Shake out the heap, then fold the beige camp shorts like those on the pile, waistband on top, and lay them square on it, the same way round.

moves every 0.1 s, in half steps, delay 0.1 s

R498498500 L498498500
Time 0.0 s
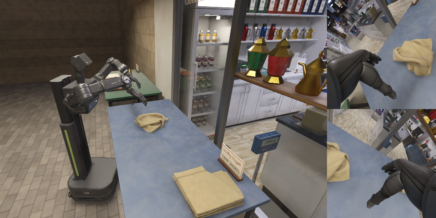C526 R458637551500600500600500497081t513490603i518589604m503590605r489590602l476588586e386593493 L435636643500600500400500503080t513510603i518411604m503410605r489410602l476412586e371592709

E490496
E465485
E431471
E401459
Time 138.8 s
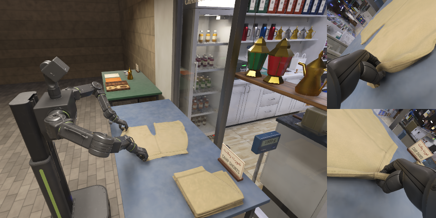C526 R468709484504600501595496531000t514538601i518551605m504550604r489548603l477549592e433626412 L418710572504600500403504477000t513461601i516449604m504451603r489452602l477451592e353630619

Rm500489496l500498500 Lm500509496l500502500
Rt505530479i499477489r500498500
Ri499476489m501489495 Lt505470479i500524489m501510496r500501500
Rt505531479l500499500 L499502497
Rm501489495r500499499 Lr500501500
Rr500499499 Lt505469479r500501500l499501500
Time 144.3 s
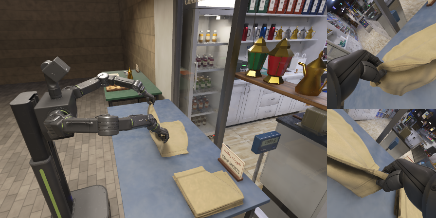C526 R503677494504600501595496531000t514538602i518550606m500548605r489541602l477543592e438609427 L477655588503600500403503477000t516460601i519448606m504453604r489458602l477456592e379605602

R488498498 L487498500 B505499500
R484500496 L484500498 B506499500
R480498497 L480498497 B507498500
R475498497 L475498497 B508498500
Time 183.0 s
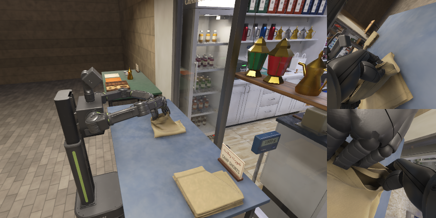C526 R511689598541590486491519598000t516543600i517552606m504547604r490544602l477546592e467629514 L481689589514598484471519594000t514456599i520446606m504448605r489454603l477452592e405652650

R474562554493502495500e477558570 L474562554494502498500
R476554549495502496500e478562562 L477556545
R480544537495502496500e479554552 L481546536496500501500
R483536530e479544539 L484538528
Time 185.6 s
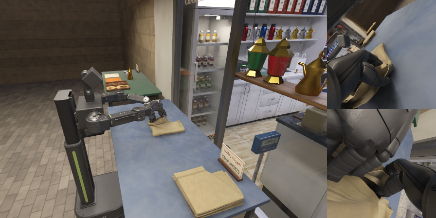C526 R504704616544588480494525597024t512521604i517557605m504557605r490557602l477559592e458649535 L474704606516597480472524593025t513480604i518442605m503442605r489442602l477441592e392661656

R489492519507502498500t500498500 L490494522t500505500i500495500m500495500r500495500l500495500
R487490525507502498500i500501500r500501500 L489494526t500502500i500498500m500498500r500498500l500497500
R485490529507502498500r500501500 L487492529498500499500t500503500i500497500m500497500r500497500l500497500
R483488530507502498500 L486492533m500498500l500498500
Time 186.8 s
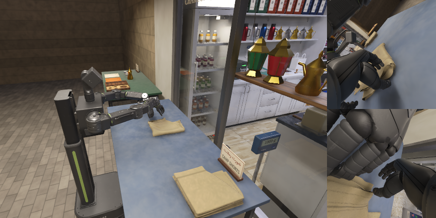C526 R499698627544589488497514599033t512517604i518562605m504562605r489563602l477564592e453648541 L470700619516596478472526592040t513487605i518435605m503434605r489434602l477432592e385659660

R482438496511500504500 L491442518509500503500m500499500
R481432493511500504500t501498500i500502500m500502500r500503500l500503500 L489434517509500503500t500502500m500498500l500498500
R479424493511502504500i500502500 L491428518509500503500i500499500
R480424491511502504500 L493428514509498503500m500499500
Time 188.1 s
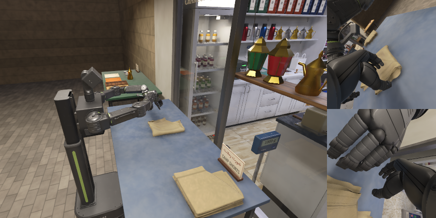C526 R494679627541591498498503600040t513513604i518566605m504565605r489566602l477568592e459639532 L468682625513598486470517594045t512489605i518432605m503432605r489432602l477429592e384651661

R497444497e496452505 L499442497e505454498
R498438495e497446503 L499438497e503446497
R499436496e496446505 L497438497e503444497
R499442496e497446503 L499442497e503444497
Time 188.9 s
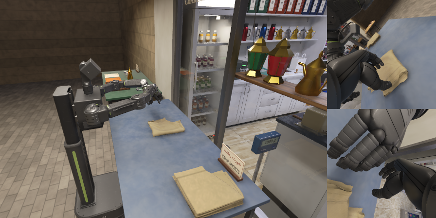C526 R494665627541591498498503600040t513513604i518566605m504565605r489566602l477568592e459624532 L468668625513598486470517594045t512489605i518432605m503432605r489432602l477429592e384636661

L499496497
hold
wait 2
B502500499
B510498492
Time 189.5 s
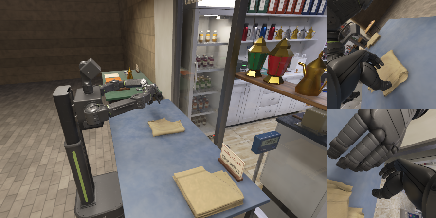C526 R494665627541591498498503600040t513513604i518566605m504565605r489566602l477568592e459624532 L468668625513598486470517594045t512489605i518432605m503432605r489432602l477429592e384635661

B522496483
B532494475
B536493473
B532494476
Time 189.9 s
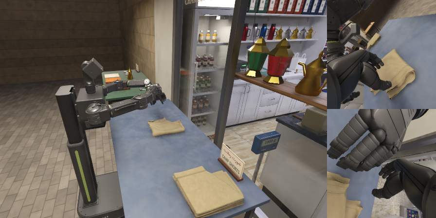C526 R505664622541591497502503600040t513513604i518566605m504565605r489566602l477568592e467624529 L479667622513598485475517595045t512489605i518432605m503432605r489432602l477429592e398635661

B520496485
hold
hold
hold
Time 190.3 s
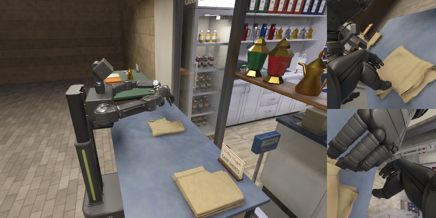C526 R521665617540591495507503600040t513513604i518566605m504565605r489566602l477568592e476623525 L494668617511598485479517596045t512489605i518432605m503432605r489432602l477429592e413635661

hold
hold
hold
hold
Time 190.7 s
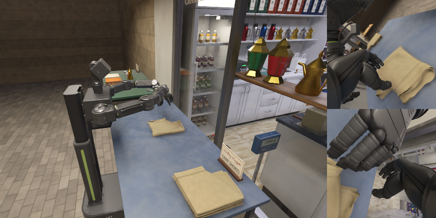C526 R519665617541591495507503600040t513513604i518566605m504565605r489566602l477568592e475624526 L492668618512598485479517596045t512489605i518432605m503432605r489432602l477429592e413635661

hold
hold
hold
hold
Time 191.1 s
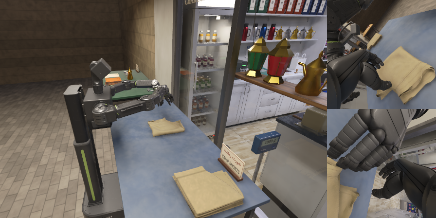C526 R519664617541591495507503600040t513513604i518566605m504565605r489566602l477568592e476624526 L492667617512598485479517596045t512489605i518432605m503432605r489432602l477429592e413635661

R514506469502494501500t500498500i500502500m500502500r500501500l500501500 L494504461504498501500t500501500i500499500m500499500r500499500l500499500
R528514441505488503500t500497500i500503500m500503500r500502500l500502500 L489508425510498503500t500502500i500498500m500498500r500498500l500498500
R542522418507484504500t500497500r500503500l500502500 L486514395514496504500
R547528409509480504500i500502500m500502500l500502500 L487518383515496504500t500502500i500498500m500498500r500497500l500499500
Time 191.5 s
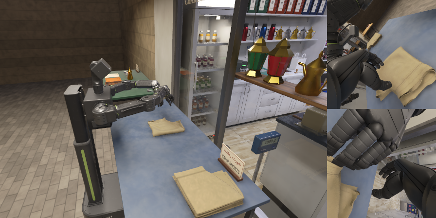C526 R520665615541591495505503600042t513512604i518567605m504567605r489567602l477569592e477624522 L492668615512598486478517596046t512490605i518432605m503431605r489431602l477429592e413635661

R546532411509480504500t500498500i500502500m500502500r500502500l500502500 L487522385514496504500r500498500e538494481
R543534416507480504500t500498500i500502500m500502500r500502500l500502500 L485526391513496505500t500502500i500498500m500498500r500498500l500498500
R540536419507480504500t500497500i500503500m500503500r500503500l500502500 L487526398513496505500
R539536423507480504500 L489530400514496504500t500502500i500498500m500498500r500498500l500498500
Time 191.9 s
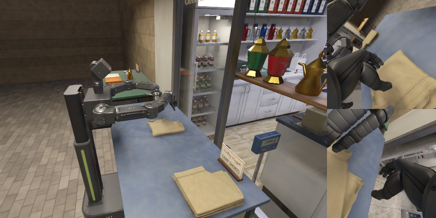C526 R528670601538592505494498600048t513509604i518570605m503570605r489570602l476572592e483631509 L490672597509599495476507597050t512492605i518429605m503429605r489428602l477426592e419635658

R536540425507480504500t500497500i500503500m500503500r500503500l501502500 L492532403514496504500
R533542428507482504500l501502499 L495534408514496504500t500502500i500498500
R528544433507484504500t500498500e501538463 L498536413514496504500m500499500e559498456
R525546436507486504500m500501500r500501500 L498540419512498503500r500499500e558502451
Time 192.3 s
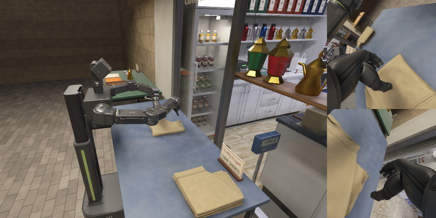C526 R534677590535593512483494598054t513506604i518573605m503573605r489573602l477575592e484638500 L489677582506600503473499596054t512494605i518427605m503427605r489427602l477426592e427634653

R521548442507488504500t500499500 L500544421509498504500e554504452
R521550443505490503500t500499500i500501500m500501500r500501500l499504499 L501550426507500504500t500501500m500499500l500498499
R520554447505490503500 L502554430509500504500
R518556449505490503500t500499500m500501500 L503558435510500503500i500499500r500499500
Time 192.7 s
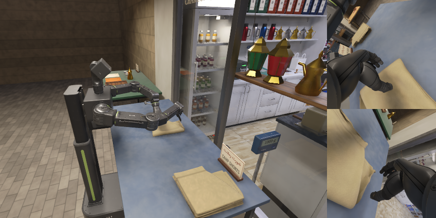C526 R538684581532593518476489597056t512505604i518574605m503574605r489574602l478573592e484643494 L489684570504600509472493596056t512495605i518426605m503426605r489426602l477426592e435635645

R514560454505490503500 L504562439510500503500
R513558458506490502500 L504562445508498502500
R508544471 L502546459
hold
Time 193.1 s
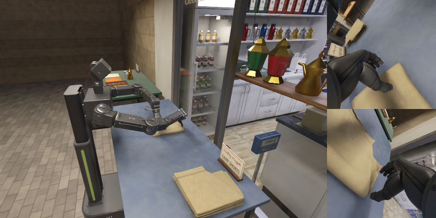C526 R541693573529593523471486595057t512505604i518574605m503575605r489575602l477577591e482650492 L490693560502599514473487595057t512495605i518426605m503426605r489425602l477427592e442638637

hold
L497500497500500500500
L498498499
hold
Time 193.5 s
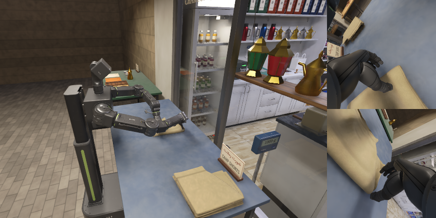C526 R542697571529593524470485594057t512505604i518574605m503575605r489575602l477577591e482652492 L490697557501599515472486595057t512495605i518426605m503426605r489425602l477427592e444640635

hold
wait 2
R498496501 L499500502
hold
hold
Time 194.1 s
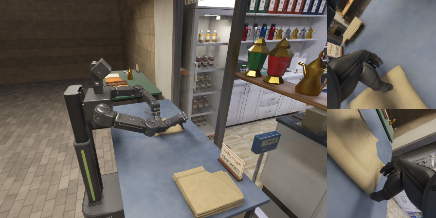C526 R542697572529593524470485594057t512505604i518574605m503575605r489575602l477577591e482652493 L490697557501599515472486595057t512495605i518426605m503426605r489425602l477427592e444640634

hold
hold
R496514501 L496512501
R496530501 L495528503
R493542502 L493540502
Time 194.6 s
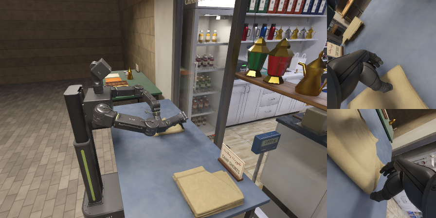C526 R542697572529593524470485594057t512505604i518574605m503575605r489575602l477577591e482652493 L490697558501599515472486595057t512495605i518426605m503426605r489425602l477427592e444640634

R495544503 L493542502
R495540503 L494538500
R496534501 L496532501
R494526500 L496526501
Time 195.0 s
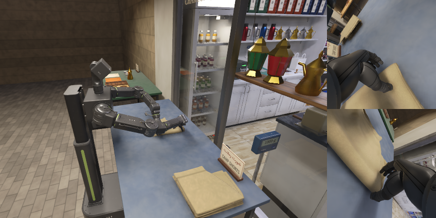C526 R541703572529593524470485594057t512505604i518574605m503575605r489575602l477577591e481655495 L490703558501599515472486595057t512495605i518426605m503426605r489425602l477427592e443643634

R496522499 L498522499
R496518499 L498518499
R496514499 L498514499
R496510499 L498512499
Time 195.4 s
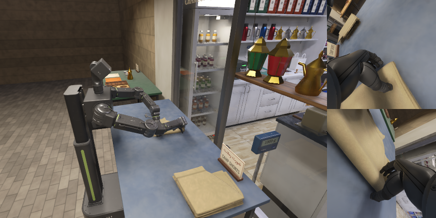C526 R541708572529593524470485594057t512505604i518574605m503575605r489575602l477577591e480657497 L490707558501599515472486595057t512495605i518426605m503426605r489425602l477427592e443646634

R496506499 L498508499e503498495
R496506499
Lt501501500
Ri500501500
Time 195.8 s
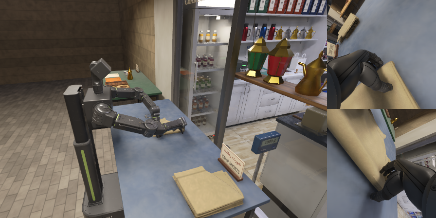C526 R541709572529593524470485594057t512504604i518574605m503575605r489575602l477577591e479657498 L490709558501599515472486595057t512495605i518426605m503426605r489425602l477427592e443646634

Rt502499500
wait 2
R498504499503498503500t502501500i500499500m500499500r500499500l500499500 Lt500499500i500501500m500501500r500501500
R499504498505498503500t502503500i500497500m500497500r500498500l500497501 L498504501t500498500i500503500m500503500r500503500l499500500
Rt501506500m500499500r500494500l500494500 Lt500495500m500502500r500507500l499503500
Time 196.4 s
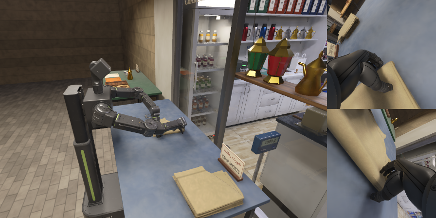C526 R541709572529593524470485594058t512504604i518574605m503574605r489574602l477576591e479657498 L490709558501599514472486595057t512496605i518426605m503426605r489425602l477427592e443645634

R498506499504498501500t502516500i500492500m500496500r500494500 Lt501484499i499509500m500504500l500503499
Rt503530495i500484499m500492499r500495500l500496500 Lt502470495i499517499m500508499r500505500l500502499
Rt504533493i500481498m500490499r500496500l500497500 Lt503466491i500521497m500511498r500504500l500503498
R496502501t501493501i500499500m500498500r500499500l500499500 Lt500507500i501499500m500501500r500501500l499499499
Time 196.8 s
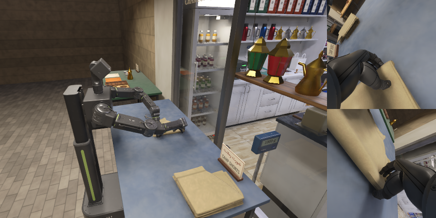C526 R541709572528592526469483594038t512518604i518568605m503569605r489568602l477570592e479657499 L490709558501599514472487595037t513482604i517434605m503431605r489432602l477432592e443646634

R496502499t499481504i500501501m500499501r500498500l500498500 L498502499t499517503i501493501m500500501r500501500l500501500
Rt499478503l500499500 L498502501t499522503i500492501
R498502501t500490501i501499500m500497500r500497500l500497500 Lt500513502i500499501m500503501r500503500l500503500
R498504501m500498500 Lt500502501m501500500
